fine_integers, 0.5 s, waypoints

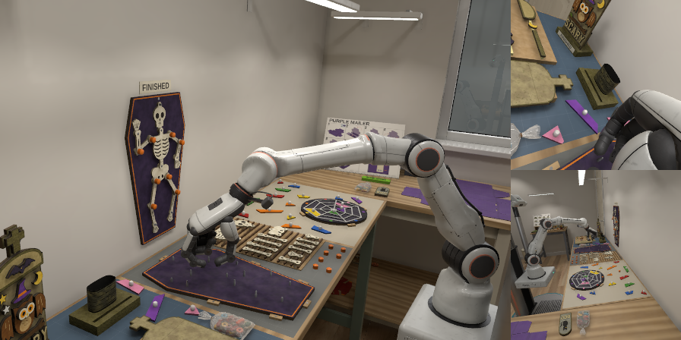R 603 501 85, -1 -1 -100, 67 74 -1, 8, tips 24 46 155, 25 88 156, 9 62 105, -14 57 94, -30 55 84. Base. Camera -26 1282 641, 52 -81 -28, -83 -56 5
60257,50071,8533,-11294,-29226,191,759,2435,4591,15486,2532,8786,15604,919,6173,10524,-1375,5691,9374,-2993,5544,8423,0,0,0

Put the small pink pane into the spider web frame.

60616,57075,3614,-11008,-29314,11,757,2440,4596,15486,2483,8743,15601,912,6231,10489,-1380,5690,9358,-2979,5566,8384,-1,-1,0
